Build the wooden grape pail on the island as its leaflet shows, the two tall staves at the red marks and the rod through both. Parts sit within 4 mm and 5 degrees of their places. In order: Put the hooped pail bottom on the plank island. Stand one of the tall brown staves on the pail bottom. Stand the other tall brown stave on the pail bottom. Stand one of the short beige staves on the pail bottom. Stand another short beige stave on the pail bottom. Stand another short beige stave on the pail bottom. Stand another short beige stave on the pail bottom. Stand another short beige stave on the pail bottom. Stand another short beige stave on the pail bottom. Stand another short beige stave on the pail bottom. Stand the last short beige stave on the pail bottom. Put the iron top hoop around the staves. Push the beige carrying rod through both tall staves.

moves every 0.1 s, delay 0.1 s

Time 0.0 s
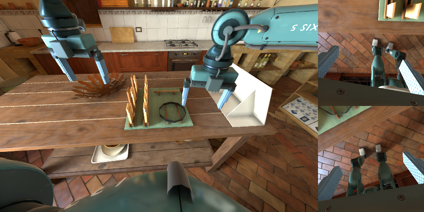C542 R537562322500600500599500486110e600502282 L441544332500600500599500487110e392490276 E508543

hold
B501499498
B503497494
B505493489
B508489483
B511485477
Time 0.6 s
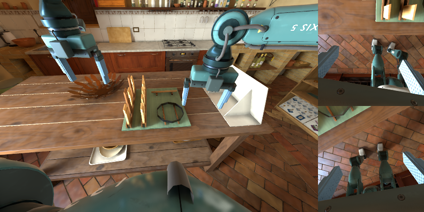C542 R537562322501600500599500486110e601502283 L441544332500600500599499487110e392490276 E508543

B514482471
B516479466
B518476461
B519474457
B521471453
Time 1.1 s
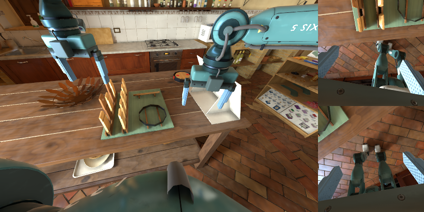C542 R537562322500600500599500486110e600502282 L441544332500600500599500487110e392490276 E508543

B523468449
B525466445
B526464442
B527462440
B527461438
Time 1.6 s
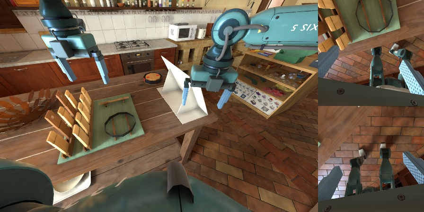C542 R537562322500600500599500486110e600502282 L441544332500600499599500487110e392490276 E508543

B528460437
B528460436
B529459435
B529459435
B528460436
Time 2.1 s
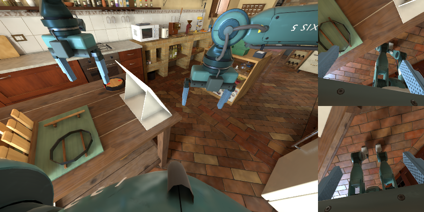C542 R537562322500600500599500486110e600502282 L441544332500600499599500487110e392490276 E508543

B527461438
B527462439
B527463441
B525465444
B524467447
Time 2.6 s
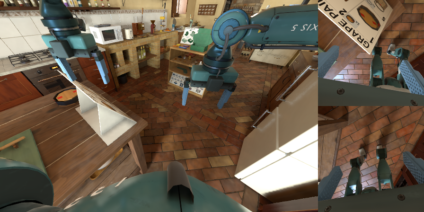C542 R537562322500600500599500486110e600502282 L441544332500600499599500487110e391490276 E508543

B522469450
B521472455
B519475459
B517478464
B514481469
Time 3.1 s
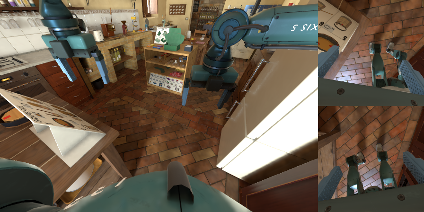C542 R537562322500600500599500486110e598502283 L441544332500600499599500487110e389490274 E508543

B512484474
B509487479
B507491485
B504495492
hold
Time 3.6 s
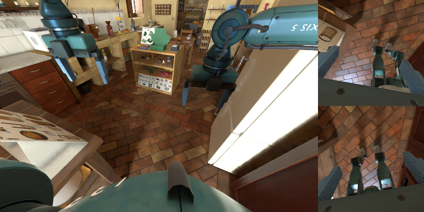C542 R537562322500600500599500486110e600502282 L441544332500600499599500487110e391490276 E508543

hold
hold
hold
hold
hold
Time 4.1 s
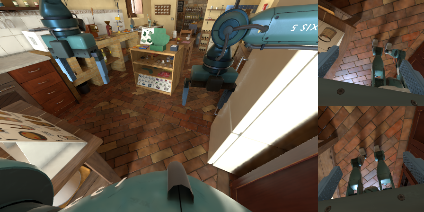C542 R537562322500600500599500486110e600502282 L441544332500600500599500487110e392490276 E508543

B502499503
B504497508
B508494514
B511492519
B514490525
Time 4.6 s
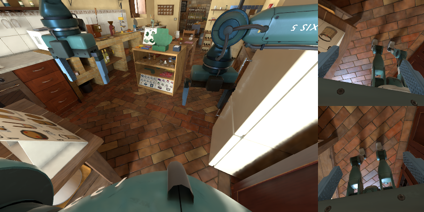C542 R537562322500600500599500486110e600502281 L441544332500600500599500487110e392490277 E508543

B517488530
B521486535
B524484540
B526482545
B528481549
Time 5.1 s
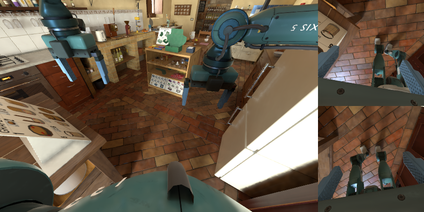C542 R537562322500600500599500486110e600502282 L441544332500600500599500487110e392490276 E508543

B531480553
B534478558
B536476562
B539475565
B541474569
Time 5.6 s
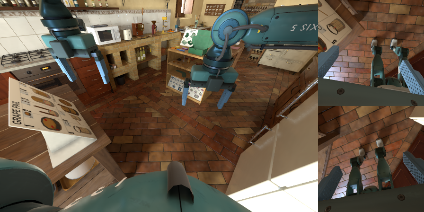C542 R537562322500600500599500486110e600502283 L441544332500600500599500487110e391490276 E508543

B543473572
B544472575
B546471578
B547470580
B548469581
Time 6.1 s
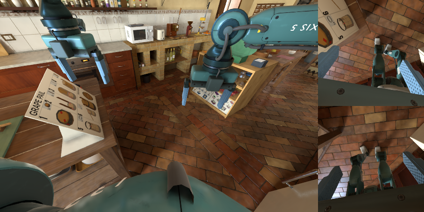C542 R537562322500600500599500486110e600502283 L441544332500600500599500487110e391490276 E508543

B549469583
B550469584
B551468585
B551468586
B552468586
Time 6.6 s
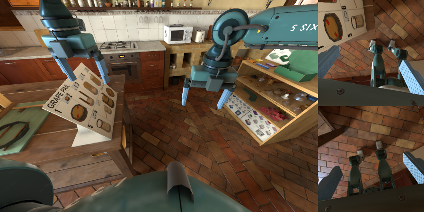C542 R537562322500600500599500486110e600502283 L441544332500600500599500487110e391490276 E508543

B551469586
B551469585
B550469584
B549469583
B548469582
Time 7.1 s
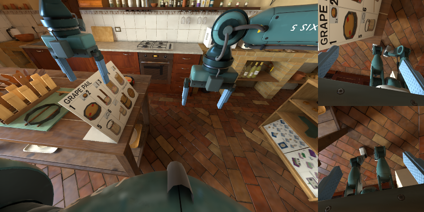C542 R537562322500600500599500486110e600502283 L441544332500600500599500487110e391490276 E508543

B547470580
B546471578
B545472575
B543473572
B541474569
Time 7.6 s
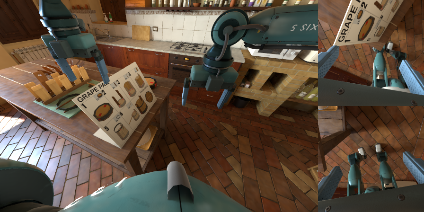C542 R537562322500600500599500486110e600502278 L441544332500600500599500487110e391490277 E508543

B538475566
B536476562
B534477558
B531479553
B528481549
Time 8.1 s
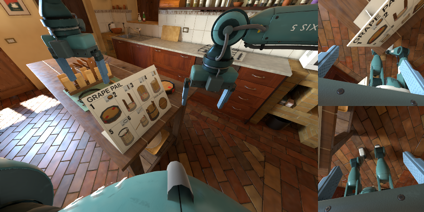C542 R537562322500600500599500486110e600502279 L441544332500600500599500487110e391490277 E508543

B526483545
B523484540
B520486535
B517488529
B514490524
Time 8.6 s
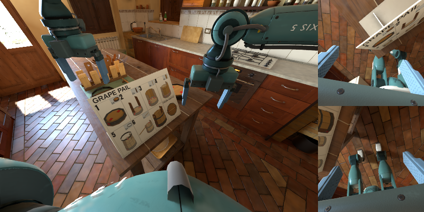C542 R537562322500600500599500486110e600502280 L441544332500600500599500487110e391490276 E508543

B511492519
B508495514
B505497508
B502499503
B501499501
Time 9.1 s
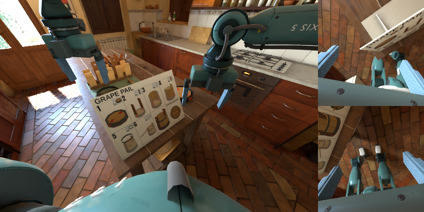C542 R537562322500600500599500486110e600502282 L441544332500600500599500487110e392490276 E508543

B501499502
B502498504
B502498505
B503498506
B504497507
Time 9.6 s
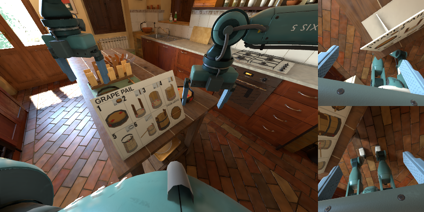C542 R537562322500600500599500486110e600502283 L441544332500600500599500487110e392490276 E508543

B505496508
B506496510
B506496511
B507495511
B507495512
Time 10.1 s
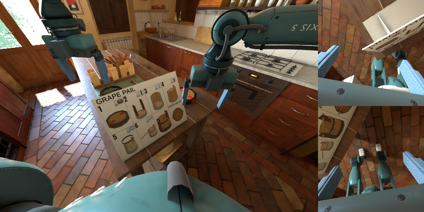C542 R537562322500600500599500486110e600502282 L441544332500600500599500487110e392490276 E508543

B507495513
B508494514
B508494514
B508494515
B509494515
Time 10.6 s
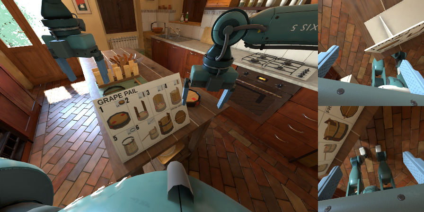C542 R537562322500600500599500486110e600502282 L441544332500600500599500487110e391490276 E508543

B509494515
B509494515
B509494515
B509494515
B508494515
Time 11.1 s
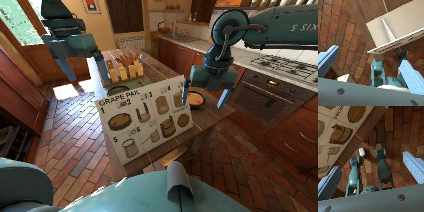C542 R537562322500600500599500486110e600502283 L441544332500600500599500487110e392490276 E508543

B508494515
B508494514
B508494514
B507495513
B506495512
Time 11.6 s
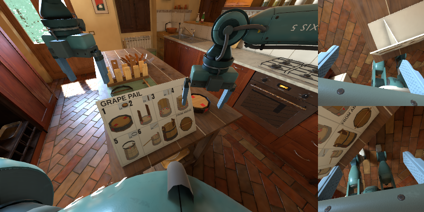C542 R537562322500600500599500486110e600502282 L441544332500600500599500487110e391490276 E508543

B506495511
B506496510
B505497509
B505497508
B504497507
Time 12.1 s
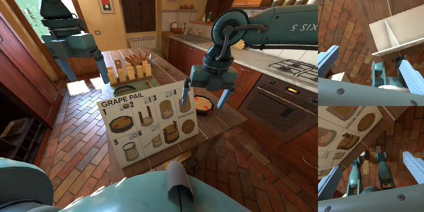C542 R537562322500600500599500486110e600502282 L441544332500600500599500487110e392490276 E508543

B503497505
B502498504
hold
B501500502
hold
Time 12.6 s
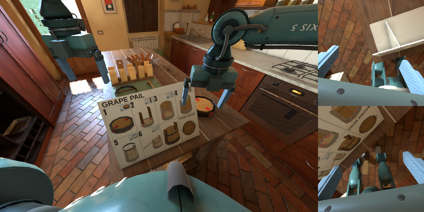C542 R537562322500600500599500486110e600502283 L441544332500600500599500487110e392490276 E508543

hold
hold
hold
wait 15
R506506506500500500460
R513514513500502500460
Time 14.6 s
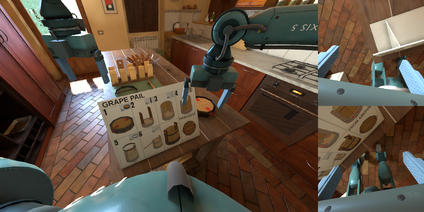C542 R537562322500600500599500486110e601503283 L441544332500600500599500487110e392490276 E508543

R523524522500509500460
R530533530500516500460
R534539534500524500460
R536541535500529500460e505519505
R536541535500531500460e501517507
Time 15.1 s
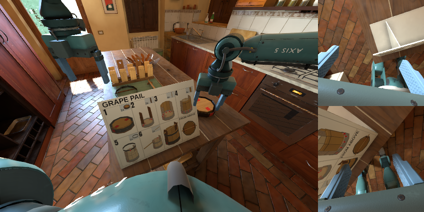C542 R551578337500600499591500458066e604513285 L441544332500600500599500487110e392490276 E508543

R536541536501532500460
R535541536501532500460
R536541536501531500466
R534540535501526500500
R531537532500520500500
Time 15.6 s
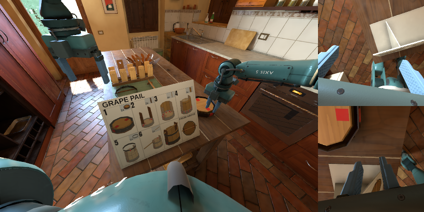C542 R569598354500600499558500418026e603523290 L441544332500600500599500487110e392490276 E508543

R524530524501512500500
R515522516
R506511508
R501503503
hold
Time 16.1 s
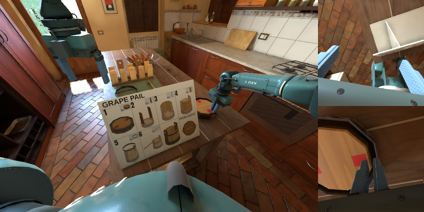C542 R581613365500600500541500409009e598535295 L441544332500600500599500487110e392490276 E508543

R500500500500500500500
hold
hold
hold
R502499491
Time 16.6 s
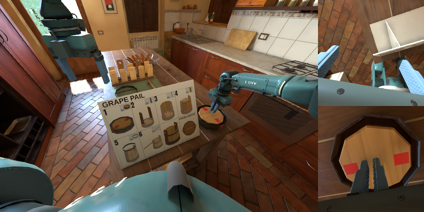C542 R581613365500600500541500409009e598535295 L441544332500600500599500487110e392490276 E508543

R505499481
R509500474
R510500471
R510500470e522489480
R509500470
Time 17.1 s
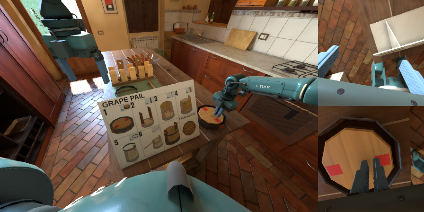C542 R584613353500600500541500409009e609530286 L441544332500600500599500487110e392490276 E508543

R508500473
R507500478
R504500488
R501500496
hold
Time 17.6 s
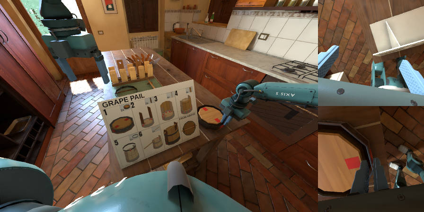C542 R588613342500600500541501409009e616528279 L441544332500600500599500487110e392490276 E508543

hold
hold
R500503500
R500505500499500499500
R500506500
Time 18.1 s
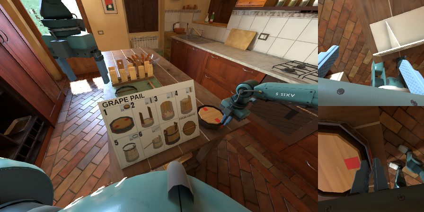C542 R587614342500600500541500409009e615528279 L441544332500600500599500487110e392490276 E508543

R500506500
R500506500
R500506500
R500506500
R500506500
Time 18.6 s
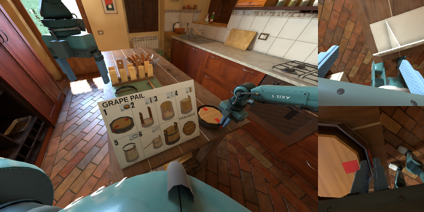C542 R587617342501600499541499409009e615530280 L441544332500600500599500487110e392490276 E508543

R500505500
R500505500
R500506500
R500506500
R500506500
